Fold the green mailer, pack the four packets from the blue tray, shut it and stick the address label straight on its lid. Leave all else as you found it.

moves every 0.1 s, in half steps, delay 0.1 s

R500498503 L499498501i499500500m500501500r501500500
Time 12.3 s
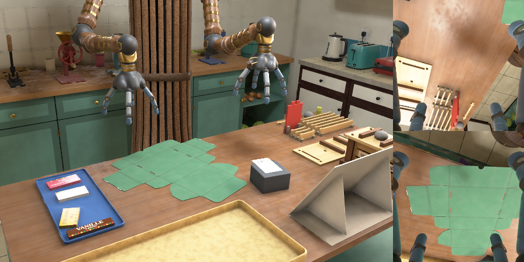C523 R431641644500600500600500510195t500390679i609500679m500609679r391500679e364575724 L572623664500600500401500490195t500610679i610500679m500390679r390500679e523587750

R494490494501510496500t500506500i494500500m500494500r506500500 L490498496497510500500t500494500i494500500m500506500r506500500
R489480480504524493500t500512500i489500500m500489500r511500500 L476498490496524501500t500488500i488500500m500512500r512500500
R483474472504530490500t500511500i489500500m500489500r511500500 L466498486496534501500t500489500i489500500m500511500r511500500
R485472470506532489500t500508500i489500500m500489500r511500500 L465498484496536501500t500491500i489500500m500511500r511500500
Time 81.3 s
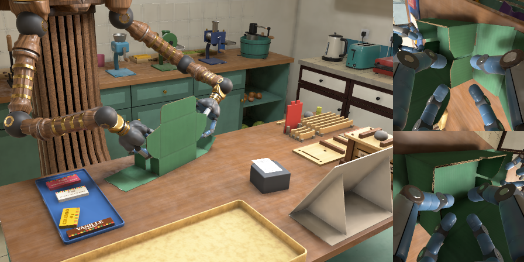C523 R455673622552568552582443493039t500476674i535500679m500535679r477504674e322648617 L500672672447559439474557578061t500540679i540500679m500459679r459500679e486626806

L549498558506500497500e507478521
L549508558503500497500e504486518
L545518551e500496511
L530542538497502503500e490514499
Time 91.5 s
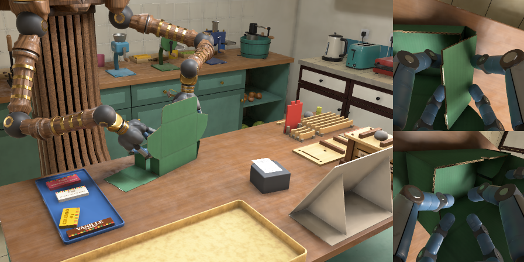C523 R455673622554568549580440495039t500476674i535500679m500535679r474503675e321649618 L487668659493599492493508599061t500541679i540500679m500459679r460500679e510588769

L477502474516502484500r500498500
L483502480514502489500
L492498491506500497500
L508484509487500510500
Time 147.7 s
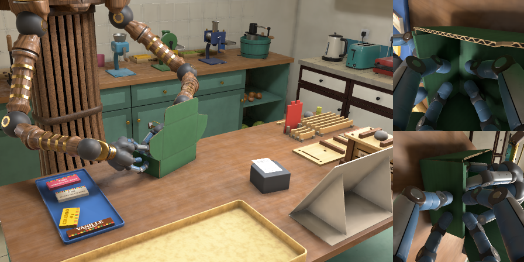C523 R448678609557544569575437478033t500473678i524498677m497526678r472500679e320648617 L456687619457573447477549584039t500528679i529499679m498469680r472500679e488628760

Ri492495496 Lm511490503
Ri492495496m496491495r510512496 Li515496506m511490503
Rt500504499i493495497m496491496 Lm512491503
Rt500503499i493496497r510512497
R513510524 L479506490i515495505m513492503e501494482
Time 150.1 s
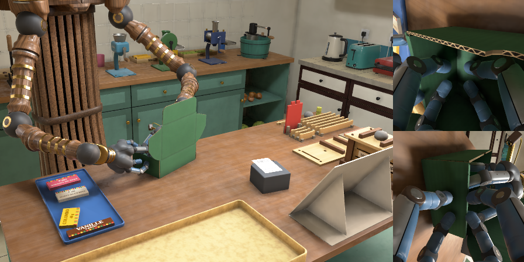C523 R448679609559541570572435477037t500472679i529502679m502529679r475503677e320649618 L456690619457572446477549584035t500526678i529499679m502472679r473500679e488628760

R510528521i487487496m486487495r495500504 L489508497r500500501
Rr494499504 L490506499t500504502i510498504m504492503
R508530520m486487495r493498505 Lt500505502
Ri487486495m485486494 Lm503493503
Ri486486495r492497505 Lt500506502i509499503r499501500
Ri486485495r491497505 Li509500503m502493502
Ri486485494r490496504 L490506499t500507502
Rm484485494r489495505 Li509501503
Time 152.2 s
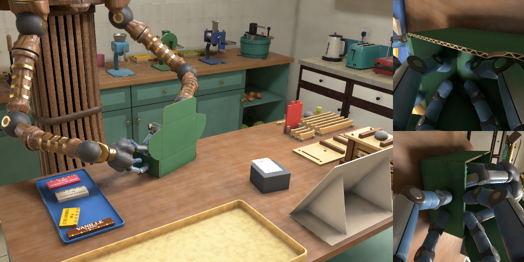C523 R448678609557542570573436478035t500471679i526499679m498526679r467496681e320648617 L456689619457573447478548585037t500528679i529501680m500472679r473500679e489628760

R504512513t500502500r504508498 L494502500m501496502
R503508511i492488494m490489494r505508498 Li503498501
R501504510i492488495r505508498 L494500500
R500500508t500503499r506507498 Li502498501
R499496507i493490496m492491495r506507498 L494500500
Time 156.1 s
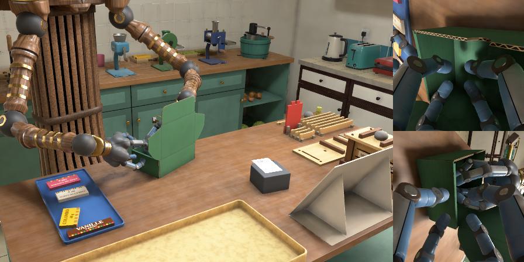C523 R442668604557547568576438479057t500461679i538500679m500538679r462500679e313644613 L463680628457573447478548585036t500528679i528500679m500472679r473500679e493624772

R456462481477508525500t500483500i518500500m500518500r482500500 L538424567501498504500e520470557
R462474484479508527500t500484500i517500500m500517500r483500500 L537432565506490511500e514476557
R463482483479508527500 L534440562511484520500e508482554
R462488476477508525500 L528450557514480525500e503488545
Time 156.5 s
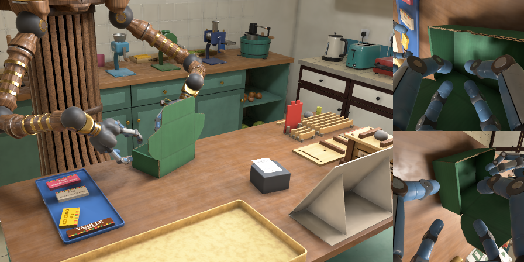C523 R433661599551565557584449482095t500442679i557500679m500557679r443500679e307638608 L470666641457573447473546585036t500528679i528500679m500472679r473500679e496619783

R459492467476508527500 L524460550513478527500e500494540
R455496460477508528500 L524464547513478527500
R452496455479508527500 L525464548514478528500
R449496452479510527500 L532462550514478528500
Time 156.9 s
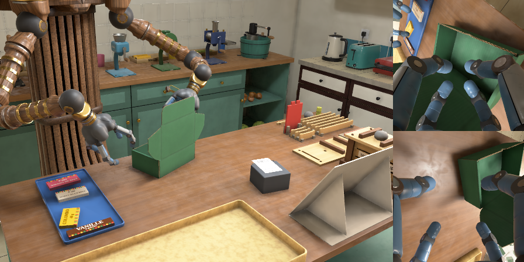C523 R424660591540583540592464484106t500437679i562500679m500563679r438500679e303630601 L476657652452569446452531582036t500528679i528500679m500472679r473500679e496617793

R445498450476510527500 L541462555513478527500
R439500450476508527500e482452470 L551460562513478527500e497484545
R432504452477508528500e479452473 L556462568513478527500e497480545
R427510452477510528500e477460480 L558464564514478525500e497482540
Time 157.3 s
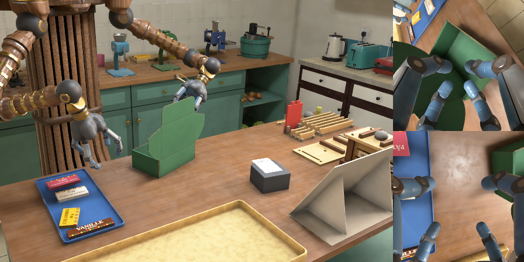C523 R412661580524594523596480482106t500437679i563500679m500563679r437500679e298621595 L485649664448564444433511574036t500528679i528500679m500472679r473500679e494616804

R425516453477510525500e473464484 L554464554515478527500e500482531
R431516462480506523500e469446477 L542464537515478527500e504480518
R442512470484506518500e476446479 L530466518514478525500e508480509
R458508477490504513500e486468489 L521466504515478524500
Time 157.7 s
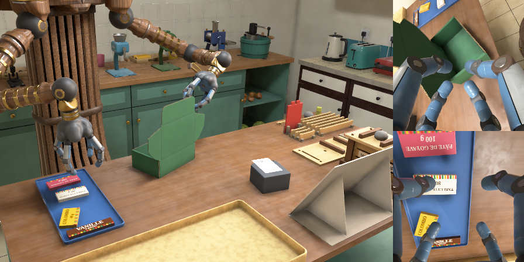C523 R395664569507600506597494477106t500437679i563500679m500563679r437500679e291612591 L496641675446560441421489561036t500528679i528500679m500472679r473500679e493612812

R472506486494502508500 L516466493515476524500
R486502494 L516466487514476525500
R494500500 L517468486511478525500
R499498501499500501500 L518468484511478525500
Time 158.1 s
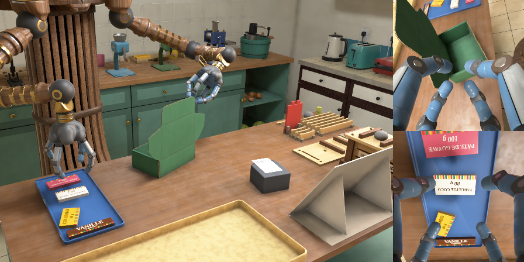C523 R389666565501600500597500475106t500437679i563500679m500563679r437500679e288607590 L500633674446557438416467544036t500528679i528500679m500472679r473500679e496607812

L521468482513476524500
L526468477513476524500
L528470472511478525500e518478476
L527478462507482518500
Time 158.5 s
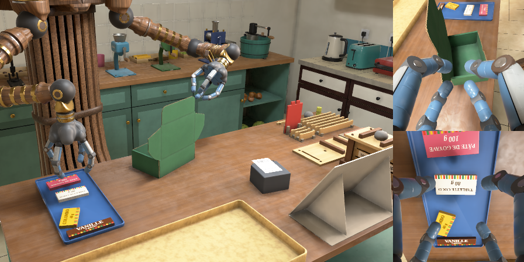C523 R389666565500600500597500475106t500437679i563500679m500563679r437500679e288607590 L506626670446553434418448525036t500528679i528500679m500472679r473500679e498603810

L523486458504488510500
L509494463
L497496472
L493498484
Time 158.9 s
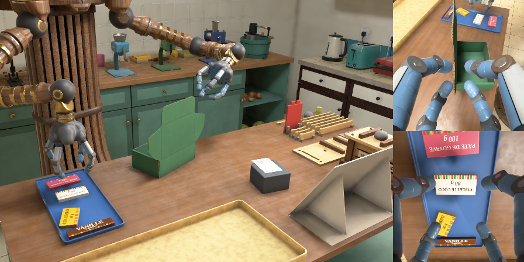C523 R389666565500600500597500475106t500437679i563500679m500563679r437500679e288607590 L511623661447550431422439515036t500528679i528500679m500472679r473500679e502600803

hold
hold
hold
R494534500
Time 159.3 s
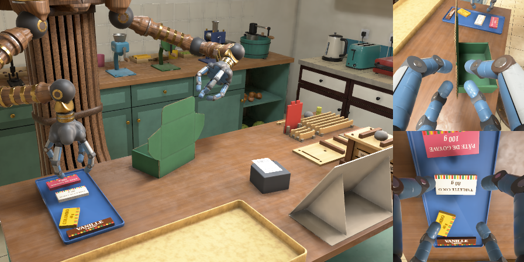C523 R389666565500600500597500475106t500437679i563500679m500563679r437500679e288607590 L510623659448550431422439515036t500528679i528500679m500472679r473500679e502600801

R490568496500502500500
R490580496
R496578499e504528516
R497568500
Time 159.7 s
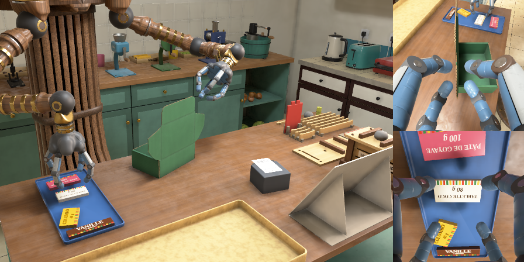C523 R387678564500600500597500474106t500437679i563500679m500563679r437500679e287613593 L510623659448550431422439515036t500528679i528500679m500472679r473500679e502600801

R497552503
R497538503
R499526501
R499512501
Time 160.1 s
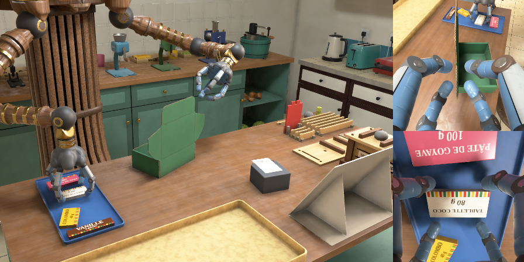C523 R387690564500600500597500474106t500437679i563500679m500563679r437500679e288617596 L510623659448550431422439515036t500528679i528500679m500472679r473500679e502600801

hold
hold
Rt500503500i498500500m500498500r503500500
Rt500505500i495500500m500495500r505500500
Rt500505500
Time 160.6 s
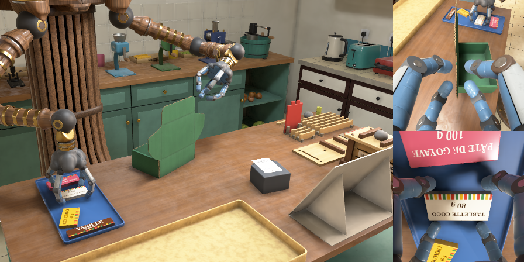C523 R387692564500600500597500474104t500439679i562500679m500562679r438500679e288618596 L510623659448550431422439515036t500528679i528500679m500472679r473500679e502600801

Rt500505500i495500500m500495500r505500500
Rt500505500i495500500m500495500r505500500
Rt500505500i495500500m500495500r505500500
Rt500505500i495500500m500495500r505500500
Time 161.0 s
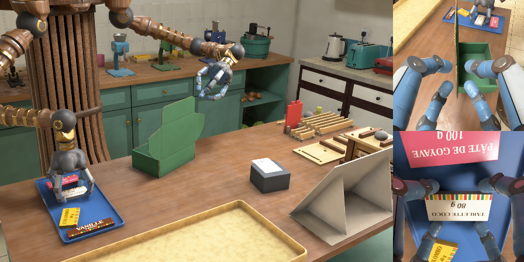C523 R387692564500600500597500474091t500445679i556500679m500556679r444500679e288618596 L510623659448550431422439515036t500528679i528500679m500472679r473500679e502600801

Rt500505500i495500500m500496500r505500500
Rt500505500i495500500m500496500r505500500
Rt500499500i496500500m500496500r499500500
Rt500501500i499500500m501499500r501500500
Rt500506498i494500498m501494498r507499498
Rt500511497i489501497m501489497r514499496
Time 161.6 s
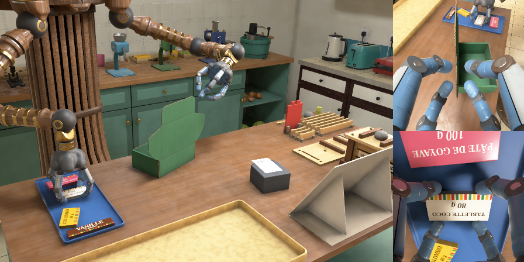C523 R387692564500600500597500474083t500449679i551500679m499551679r447500679e288618596 L510623659448550431422439515036t500528679i528500679m500472679r473500679e502600801

Rt500512496i486501496m501485496r517499495
hold
Rt500509497r515497496
Rr514496496
Ri488503496r514495496
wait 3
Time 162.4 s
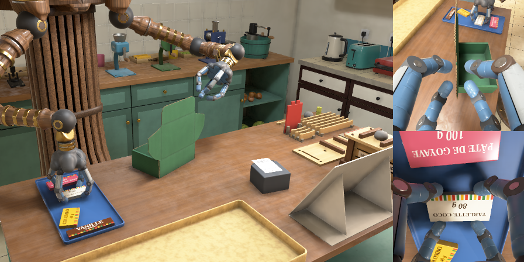C523 R387692564500600500597500474076t500452678i548498678m498548678r450502678e288618596 L510623659448550431422439515036t500528679i528500679m500472679r473500679e502600801

hold
R499496501i488504497m503488497r514494496
R499488501
R499478501
R500462500
R500446500i488505497m504488497r514493496
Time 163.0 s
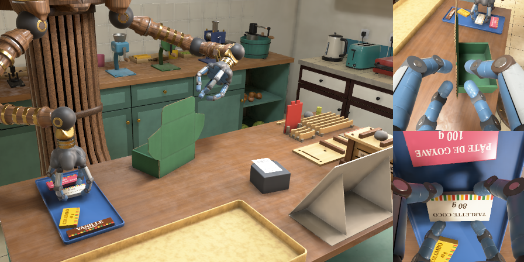C523 R387689564500600500597500474077t500452678i548499678m498548678r450502678e287618596 L510623659448550431422439515036t500528679i528500679m500472679r473500679e502600801

R499430501e501468479
R500428503e501466479
R499452501
Ri488505496r514492496
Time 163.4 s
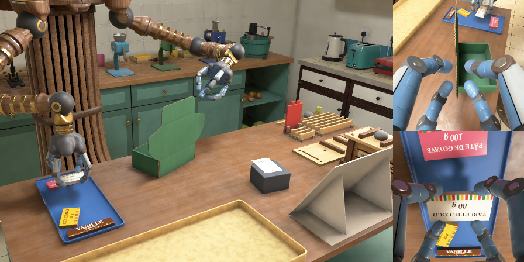C523 R387675564500600499597500474077t500452678i548499678m498548678r450501678e287612593 L510623659448550431422439515036t500528679i528500679m500472679r473500679e502600801

hold
hold
R535480516500492500500i488506497m505489496r514492496
R572462533500482500500
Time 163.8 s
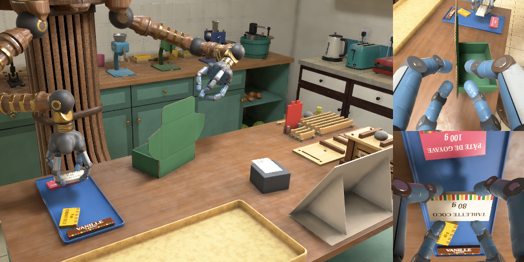C523 R390673565500600500597500477077t500452678i548499678m498548678r450501678e289611591 L510623659448550431422439515036t500528679i528500679m500472679r473500679e502600801

R589458541500480500500
R586464544500482500500e579478469
R582468551500482500500e578480473
R578474561500482500500e578488482
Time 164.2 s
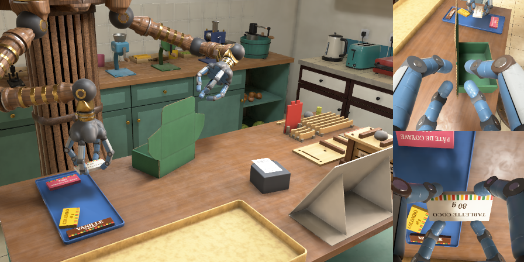C523 R409665575499600500600501491077t500452678i548499678m498548678r450501678e306606585 L510623659448550431422439515036t500528679i528500679m500472679r473500679e502601801

R572484569501484499500m507489497r514491496e575496490
R566492575501484499500e572502496
R563498581500484497500e569506499
R562498582499484499500e572504502
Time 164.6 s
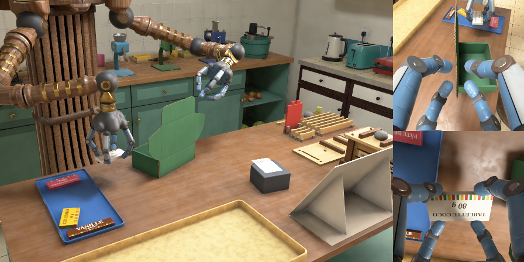C523 R423663588499600500600501502077t500452678i548499678m498548678r450501678e317606583 L510623659448550431422439515036t500528679i528500679m500472679r473500679e502600801

R561498581500486500500e575504504
R561498581501488499500e579504509
R561498581501492499500e579504512
R562498579501496499500e581504516
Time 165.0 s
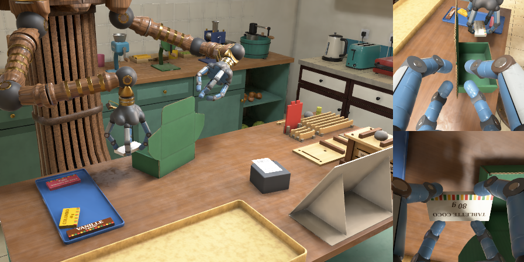C523 R437663606499600500599501512077t500452678i548499678m498548678r450501678e333606584 L510623659448550431422439515036t500528679i528500679m500472679r473500679e502601801

R565500577e585504520
R569502572e588500523
R573504568i488507496m508489496
R576508562
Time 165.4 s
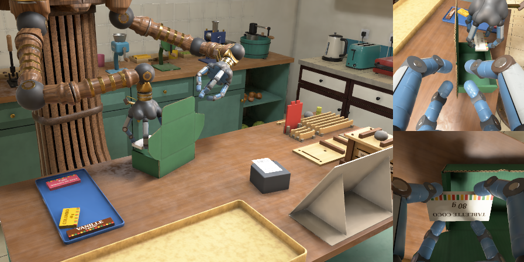C523 R452664623499600500599501513077t500452678i548499678m498548678r450501678e352607588 L510623659448550431422439515036t500528679i528500679m500472679r473500679e502601801

R571526554
R559548545
R537572528e535522530
R516588513e511528523
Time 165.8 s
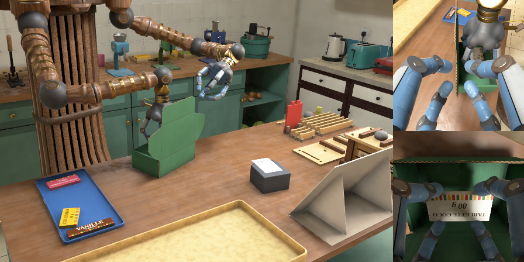C523 R467674635499600500599501513077t500452678i548499678m498548678r450501678e370610598 L510623659448550431422439515036t500528679i528500679m500472679r473500679e502600801

R501584501
R496568499
R496550499
R496534499
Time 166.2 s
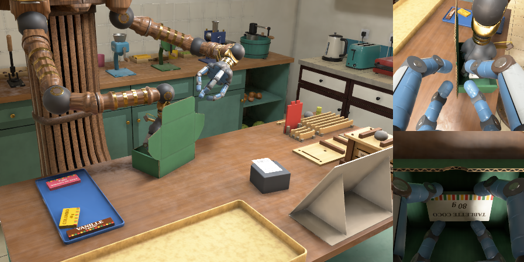C523 R468690635499600501599501513077t500452678i548499678m498548678r450501678e369616601 L510623659448550431422439515036t500528679i528500679m500472679r473500679e502600801

R496516499499498499500
hold
Rt499509498i488508496m509489497
hold
hold
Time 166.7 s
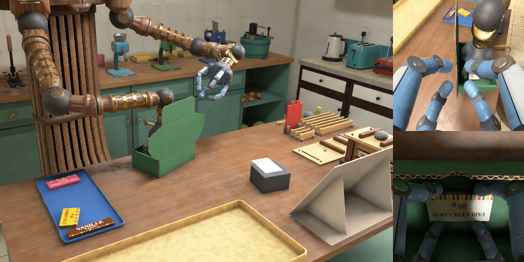C523 R468692635500600500599500514077t500452679i548499678m499548678r450501678e369617602 L510623659448550431422439515036t500528679i528500679m500472679r473500679e502601801

hold
R497500497
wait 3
Rt500505498i494504498m504494498r507496498 L497498500
Rt500501500i499500500m500499500r501500500
Rt500499500i501500500m500501500r499500500
Rt500498500i502500500m500502500r498499500
Rt500497500i502501500m501502500r498499500
Rt500497500i503501500m501503500r497499500
Rt500493500i507502500m502507500r493498500
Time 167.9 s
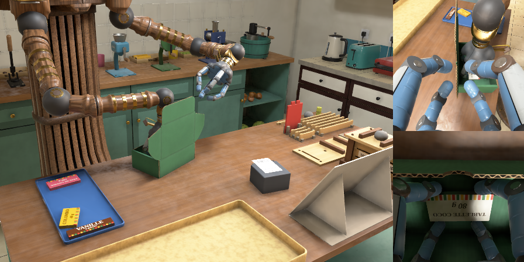C523 R468692635500600500599500514082t500449679i550498678m498551678r448502678e369617602 L510623659448550431422439515036t500528679i528500679m500472679r473500679e502601801

Rt500493500i508502501m502508501r493498501
Rt500494500i508502501m502508501r493498501
Rt500498500
Rt500501501i504501501m501504501r496499501
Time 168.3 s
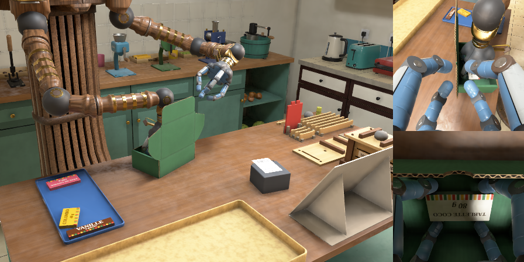C523 R468692635500600500599500514097t500441679i557500678m500558679r442500679e369617602 L510623659448550431422439515036t500528679i528500679m500472679r473500679e502601801

Rt500502500
R497476500
R494434500e507472484
R487402496i498499500m500498500r502500500e504458476
R479394493m499496499r504501499e497458475
